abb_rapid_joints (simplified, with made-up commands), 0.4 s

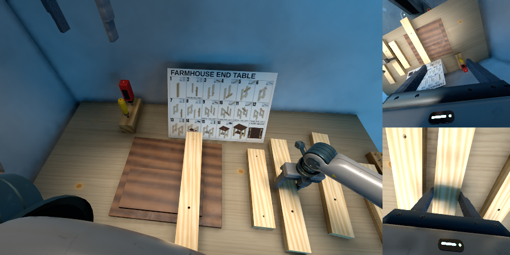R joints 46 45 -77 102 -124 78 45, 510 -262 30, -1 0 -100, 21 -98 0, 74. L joints 124 66 -92 111 115 -111 50, 469 399 590, 0 0 -100, 0 100 0, 128. Torso joints 805. Base. Head 19 53. Camera 126 25 802, 57 19 -80, 32 -95 0
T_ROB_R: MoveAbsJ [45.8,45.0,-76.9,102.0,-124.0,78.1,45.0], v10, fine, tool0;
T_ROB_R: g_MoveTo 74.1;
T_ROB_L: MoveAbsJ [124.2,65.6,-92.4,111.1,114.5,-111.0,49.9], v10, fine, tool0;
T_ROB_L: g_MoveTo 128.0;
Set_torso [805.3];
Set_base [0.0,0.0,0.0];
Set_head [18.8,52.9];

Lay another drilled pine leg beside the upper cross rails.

T_ROB_R: MoveAbsJ [45.2,44.8,-77.0,101.4,-124.6,77.2,44.9], v20, fine, tool0;
T_ROB_R: g_MoveTo 63.9;
T_ROB_L: MoveAbsJ [124.3,65.7,-92.4,111.2,114.5,-111.0,49.9], v10, fine, tool0;
Set_base [0.1,0.1,0.0];
